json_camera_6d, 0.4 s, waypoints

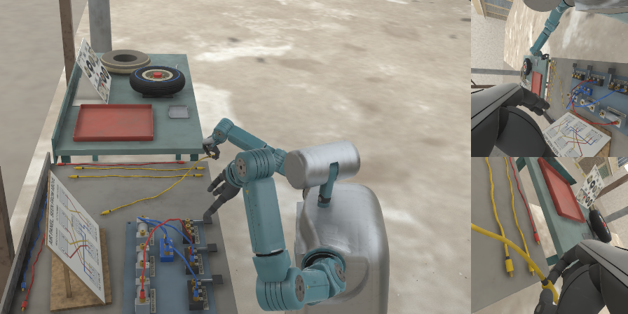R -101 3 2423, 12 79 60, -63 -41 66, 2, tips 18 35 106, 19 58 108, 6 45 62. L -59 111 1347, -64 66 40, -11 43 -90, 96, tips 15 12 123, 21 -106 124, 4 -106 125. Base. Camera 2153, 7 -87 -49
{"right": {"position": [-0.101, 0.003, 2.423], "rotation": [-0.769, 0.454, -0.450, -0.629, -0.408, 0.661], "gripper": 0.002, "thumb": [0.018, 0.035, 0.106], "index": [0.019, 0.058, 0.108], "middle": [0.006, 0.045, 0.062]}, "left": {"position": [-0.059, 0.111, 1.347], "rotation": [0.762, 0.617, 0.196, -0.114, 0.426, -0.898], "gripper": 0.096, "thumb": [0.015, 0.012, 0.123], "index": [0.021, -0.106, 0.124], "middle": [0.004, -0.106, 0.125]}, "base": [0.000, 0.000, 0.000]}

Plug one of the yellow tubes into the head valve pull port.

{"right": {"position": [-0.118, 0.011, 2.325], "rotation": [-0.724, 0.312, -0.616, -0.689, -0.376, 0.619], "gripper": 0.000, "thumb": [0.019, 0.050, 0.098], "index": [0.022, 0.043, 0.098], "middle": [0.007, 0.045, 0.063]}, "left": {"position": [-0.060, 0.110, 1.347], "rotation": [0.768, 0.611, 0.192, -0.114, 0.425, -0.898], "gripper": 0.096, "thumb": [0.015, 0.012, 0.123], "index": [0.021, -0.106, 0.124], "middle": [0.004, -0.106, 0.125]}, "base": [0.000, 0.000, 0.000]}
